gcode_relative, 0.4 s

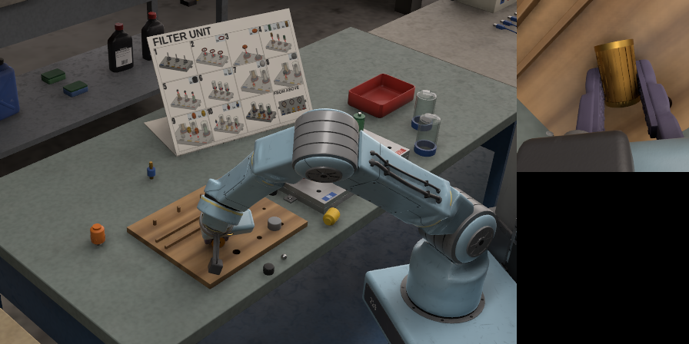R 478 -246 885, 0 -53 -85, -100 0 0, 26. Base. Camera 802 1040 1918, -26 -80 -55, -96 29 4

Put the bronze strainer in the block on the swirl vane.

G91 G1 X-35.2 Y-24.6 Z62.8 A11.3 B0.0 C7.4 S16.1
